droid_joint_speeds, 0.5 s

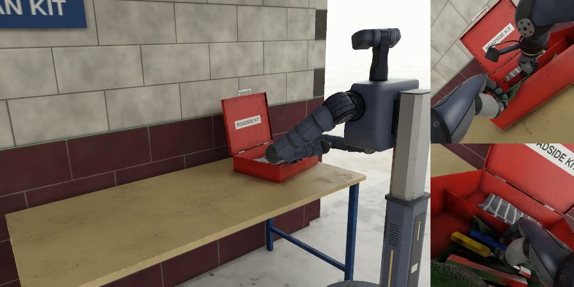R joints 29 11 -37 80 18 -53 28, 618 -34 35, 8 22 -97, 97 20 13, 6, tips 16 33 123, 15 64 125, 7 44 74, -10 40 66, -21 39 60. L joints 47 25 -95 116 -20 -97 96, 477 41 105, 48 5 -88, -87 -9 -48, 0, tips 16 -45 122, 20 -58 125, 4 -56 124, -13 -53 122, -28 -54 109. Torso joints 783. Base. Camera -775 1375 697, 80 -54 -25, -56 -82 -4

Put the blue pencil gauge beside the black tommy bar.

[-0.01, 0.00, 0.00, -0.03, 0.00, 0.03, 0.00, 0.86, -0.003, -0.008, 0.003, 0.000, 0.000, 0.000, 0.000, 0.000, 0.000, 0.000, 0.000, 0.000, 0.000, 0.000, 0.000, 0.00, 0.00, 0.00, 0.00, 0.00, 0.00, 0.00, 1.00, 0.000, 0.000, 0.000, 0.000, 0.000, 0.000, 0.000, 0.000, 0.000, 0.000, 0.000, 0.000, 0.000, 0.000, 0.000, 0.000, 0.000, 0.000, 0.000]
